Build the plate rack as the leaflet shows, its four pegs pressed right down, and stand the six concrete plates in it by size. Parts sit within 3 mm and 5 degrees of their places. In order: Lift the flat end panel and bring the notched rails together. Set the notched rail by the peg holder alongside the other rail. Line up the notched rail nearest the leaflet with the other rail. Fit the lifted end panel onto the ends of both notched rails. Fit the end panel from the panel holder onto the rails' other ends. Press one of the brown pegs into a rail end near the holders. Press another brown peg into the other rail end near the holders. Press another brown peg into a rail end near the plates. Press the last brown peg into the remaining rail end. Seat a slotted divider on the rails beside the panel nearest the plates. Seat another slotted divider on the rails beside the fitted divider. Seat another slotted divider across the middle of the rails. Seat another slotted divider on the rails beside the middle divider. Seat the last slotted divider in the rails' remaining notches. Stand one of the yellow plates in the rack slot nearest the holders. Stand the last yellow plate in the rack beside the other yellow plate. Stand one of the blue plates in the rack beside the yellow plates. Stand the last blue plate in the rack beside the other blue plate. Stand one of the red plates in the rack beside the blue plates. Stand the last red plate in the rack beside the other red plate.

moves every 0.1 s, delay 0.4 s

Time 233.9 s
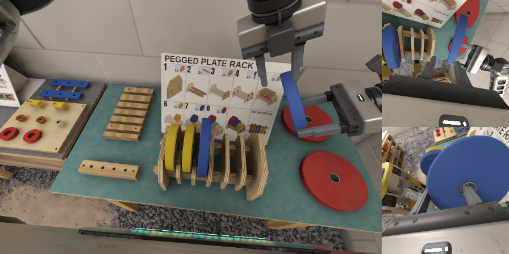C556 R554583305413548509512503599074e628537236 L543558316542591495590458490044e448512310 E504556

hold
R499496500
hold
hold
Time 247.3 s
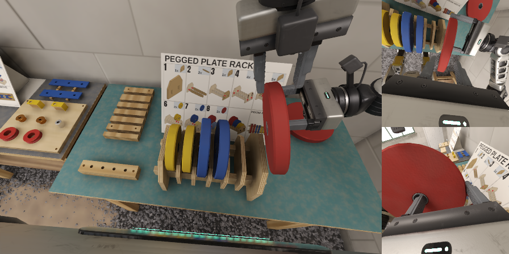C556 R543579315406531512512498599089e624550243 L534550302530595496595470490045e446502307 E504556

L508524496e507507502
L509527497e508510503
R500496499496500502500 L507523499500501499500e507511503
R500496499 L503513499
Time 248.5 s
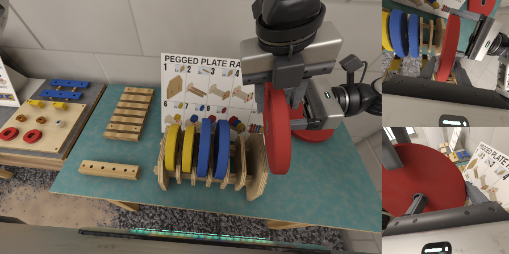C556 R543579315406531511512499599089e624550243 L538561301531595497594469487026e449507308 E504556

hold
R500499499499500501511
hold
R500500498498499500500
L501495500
hold
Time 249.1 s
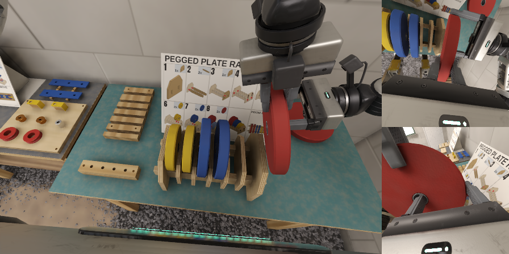C556 R542579315406531512512498599096e624550243 L538562301530595497594469487026e449507308 E504556

R500499499
hold
hold
R507497498
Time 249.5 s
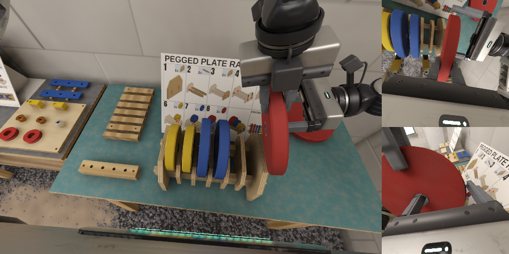C556 R542579315406531511511499599100e624550243 L538562301529595496595470487026e450507308 E504556

R520492497
R532496498499500497500 L496498500500499503500
R538507503498500492500 L490501500501499509500
R537520507497500487500 L488501500501499512500
R534528510498500483500 L489500501502499512500
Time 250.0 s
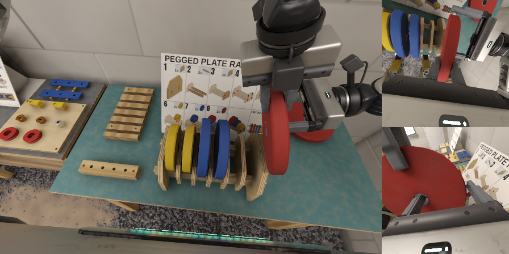C556 R546577314405531511511499599100e625548242 L539562301531595497594469487026e450507308 E504556

R531532512498500482500 L489501501502499512500
R530532513498500482500 L489500501502499511500
R530532512497500482500 L492498501501499508500
R531532512497500482500
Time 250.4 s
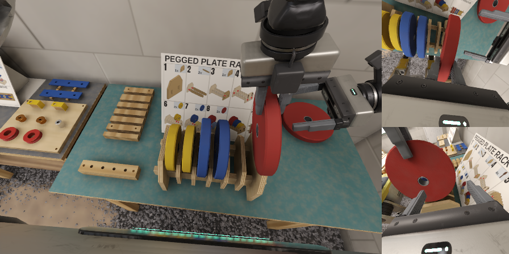C556 R561582316411544510512500599100e625546242 L535565301515599498598485488026e456505307 E504556

R531531512498500482500
R531530512498500482500
R531530513498500481500e494502517
R532530513498500482500
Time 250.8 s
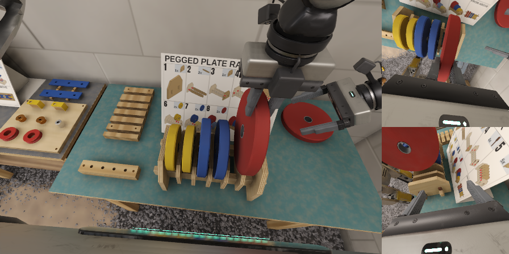C556 R576599323428569508511501599100e623549248 L531567302499600500599501490026e460504306 E504556

R532530513498500482500
R532530512498500482500
R532529512499500482500
R532528512499500482500
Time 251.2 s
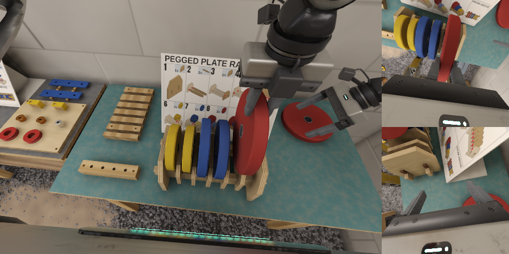C556 R590612329449586505511501599100e620551255 L531567302500600500599500490026e459504306 E504556

R532528512498500482500
R532527512498500482500
R527524511499500484500
R521518509499500488500
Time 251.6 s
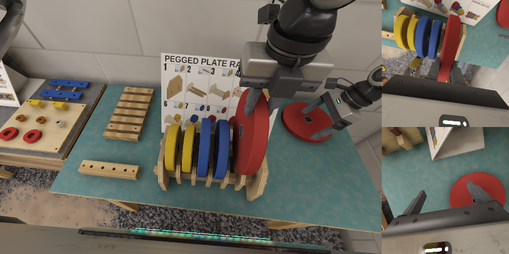C556 R604625334474596502511501599100e615554263 L531567302500600500599500489026e459504306 E504556

R513512505500500492500
R505505502
hold
R500499499
